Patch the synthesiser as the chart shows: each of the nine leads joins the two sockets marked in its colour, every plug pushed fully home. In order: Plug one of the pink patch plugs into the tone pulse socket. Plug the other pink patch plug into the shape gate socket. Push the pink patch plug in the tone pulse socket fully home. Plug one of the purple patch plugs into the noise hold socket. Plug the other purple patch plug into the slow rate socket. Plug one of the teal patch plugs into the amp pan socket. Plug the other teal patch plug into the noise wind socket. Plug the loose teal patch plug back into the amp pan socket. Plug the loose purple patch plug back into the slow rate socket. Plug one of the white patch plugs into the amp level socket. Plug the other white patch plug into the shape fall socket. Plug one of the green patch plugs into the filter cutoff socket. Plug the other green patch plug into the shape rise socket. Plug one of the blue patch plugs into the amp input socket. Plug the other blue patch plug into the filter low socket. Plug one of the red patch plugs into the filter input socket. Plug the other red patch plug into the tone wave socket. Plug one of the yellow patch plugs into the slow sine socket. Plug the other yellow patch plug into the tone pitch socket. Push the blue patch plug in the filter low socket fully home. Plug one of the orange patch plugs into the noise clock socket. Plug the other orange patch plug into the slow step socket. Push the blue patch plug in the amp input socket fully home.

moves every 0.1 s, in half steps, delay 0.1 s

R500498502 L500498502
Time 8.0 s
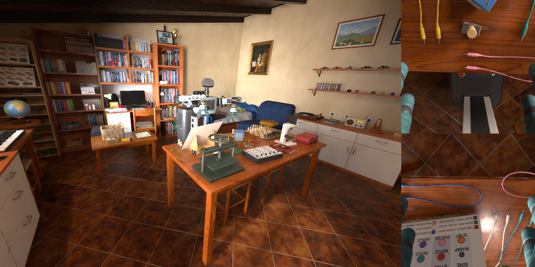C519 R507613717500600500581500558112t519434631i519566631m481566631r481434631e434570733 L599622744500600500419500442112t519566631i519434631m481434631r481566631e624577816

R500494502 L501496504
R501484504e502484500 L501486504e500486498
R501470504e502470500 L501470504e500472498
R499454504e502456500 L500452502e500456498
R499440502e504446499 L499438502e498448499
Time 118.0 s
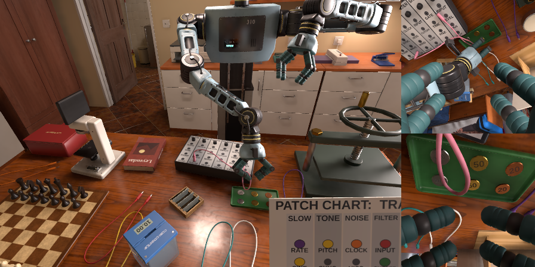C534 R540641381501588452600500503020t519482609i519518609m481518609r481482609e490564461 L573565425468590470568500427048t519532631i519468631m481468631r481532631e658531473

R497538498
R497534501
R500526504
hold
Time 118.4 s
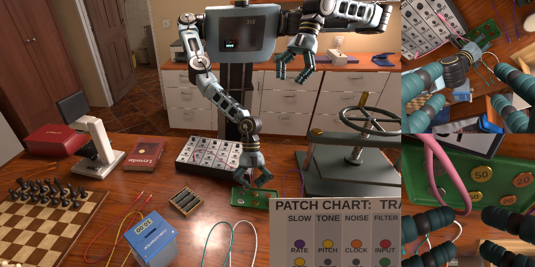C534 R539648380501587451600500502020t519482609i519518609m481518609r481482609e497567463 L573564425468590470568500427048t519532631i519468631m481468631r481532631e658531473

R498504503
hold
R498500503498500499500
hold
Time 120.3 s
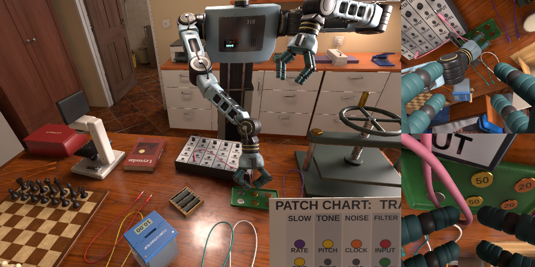C534 R539649380501587450600500502012t519486609i519514609m481514609r481485609e498568464 L573564425468590470568500427048t519532631i519468631m481468631r481532631e658531473

Rt500505500i500495500m500495500r500505500
Rt500505500i500495500m500495500r500505500
Rt500505500i500495500m500495500r500505500
Rt500505500i500495500m500495500r500505500
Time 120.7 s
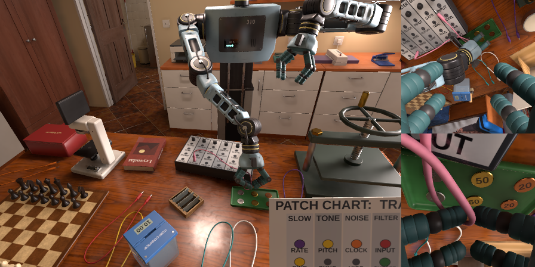C534 R539649380501587450600500502001t519492609i519509609m481509609r481491609e498568464 L573564425468590470568500427048t519532631i519468631m481468631r481532631e658531473

Rt500505500i500495500m500495500r500505500
Rt500506499i500495500m500495500r500505500
Rt500504498i500496499m500494499r500505499
Rt500501498i500499499r500506499
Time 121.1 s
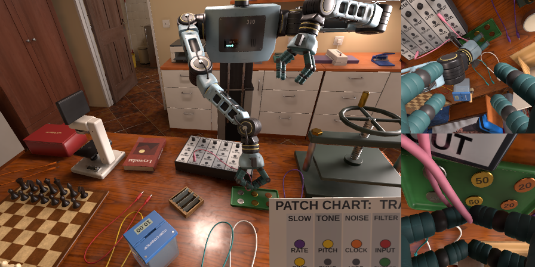C534 R539649380501587450600500502000t519495611i519508611m481506611r481494611e498568464 L573564425468590470568500427048t519532631i519468631m481468631r481532631e658531473

Rt500508493i500489491m500490491r500510491
Rt500513488i500482483m500483482r500517483
Rt500516484i500478477m500478475r500521475
R498494503r500521477
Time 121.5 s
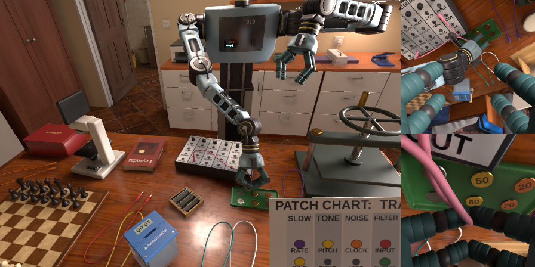C534 R539649380501587450600500502000t519497609i519507609m481505610r481495610e498568464 L573564425468590470568500427048t519532631i519468631m481468631r481532631e658531473

R495486504t500514486i500479479m500480477r500520478
R493476503t500514487
R491466504e469480485
R491462504m500480478e467478484
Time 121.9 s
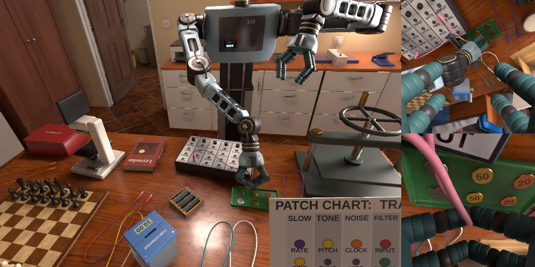C534 R539647380501587450600500502000t519497609i519506609m481504610r481495609e496568463 L573564425468590470568500427048t519532631i519468631m481468631r481532631e658531473

R491464504
R493474503
hold
hold
